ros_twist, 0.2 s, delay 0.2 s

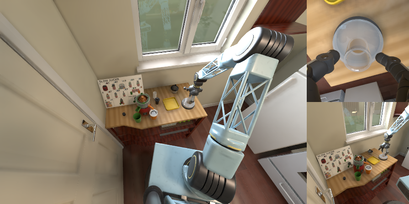R 717 -45 100, -1 1 -100, 100 -3 -1, 69, tips 0 -47 175, 30 113 166, 0 45 178, -30 111 167. Camera 13 216 920, 59 10 -80, 17 -99 0

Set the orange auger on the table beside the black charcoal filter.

twist: {linear: {x: 0.001, y: 0.000, z: 0.094}, angular: {x: 0.00, y: 0.00, z: 0.00}}
gripper: {position: 0.059}
thumb: {thumb_x: 0.000, thumb_y: 0.052, thumb_z: 0.001}
index: {index_x: 0.000, index_y: 0.000, index_z: 0.000}
middle: {middle_x: 0.000, middle_y: -0.040, middle_z: 0.000}
ring: {ring_x: 0.000, ring_y: 0.006, ring_z: -0.004}
